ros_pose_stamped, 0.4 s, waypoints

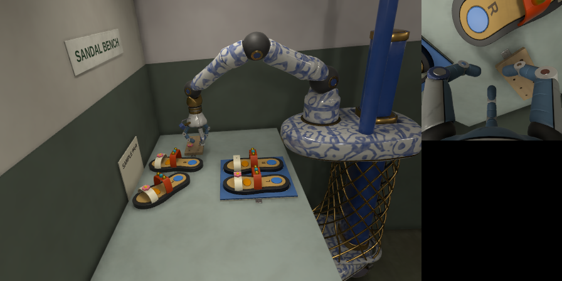R 592 -16 78, 0 1 -100, 37 -93 -1, 41, tips 0 -29 132, 25 14 133, -25 14 133. Base. Camera 447 1107 638, 7 -89 -44, -100 -4 -9
pose: {position: {x: 0.5920, y: -0.0156, z: 0.0784}, orientation: {x: -0.982, y: -0.190, z: 0.001, w: 0.003}}
gripper: {position: 0.0413}
thumb: {thumb_x: 0.0000, thumb_y: -0.0288, thumb_z: 0.1323}
index: {index_x: 0.0248, index_y: 0.0142, index_z: 0.1328}
middle: {middle_x: -0.0247, middle_y: 0.0143, middle_z: 0.1325}
base: {forward: 0.0000, left: 0.0000, turn_left: 0.000}

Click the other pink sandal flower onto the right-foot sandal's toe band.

pose: {position: {x: 0.6509, y: -0.1090, z: 0.0561}, orientation: {x: -0.967, y: -0.255, z: 0.000, w: -0.002}}
gripper: {position: 0.0412}
thumb: {thumb_x: 0.0000, thumb_y: -0.0284, thumb_z: 0.1323}
index: {index_x: 0.0248, index_y: 0.0143, index_z: 0.1325}
middle: {middle_x: -0.0249, middle_y: 0.0145, middle_z: 0.1321}
base: {forward: 0.0001, left: 0.0000, turn_left: 0.000}
